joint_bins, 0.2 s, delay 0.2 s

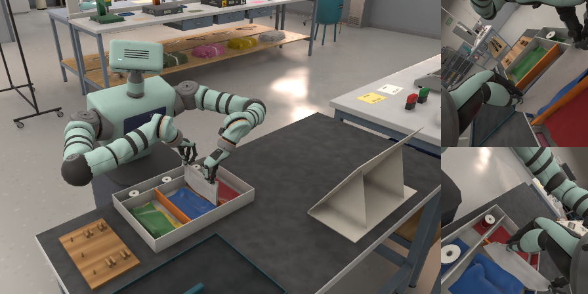R joints 96 51 -60 125 112 -72 29, 380 20 140, 0 0 -100, 4 100 0, 0, tips 11 37 105, 18 44 106, 3 46 104. L joints 92 46 -55 91 129 -85 -4, 529 15 140, 0 0 -100, 3 100 0, 0, tips 13 -36 105, 18 -45 105, 3 -41 105. Torso joints 146. Base. Camera 1327 -636 856, -66 57 -50, 66 76 0

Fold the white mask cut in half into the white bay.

124 129 127 130 123 130 127 0 128 128 128 128 128 128 128 128 128 125 126 127 128 124 130 127 0 128 128 128 128 128 128 128 128 128 128 128 128 128
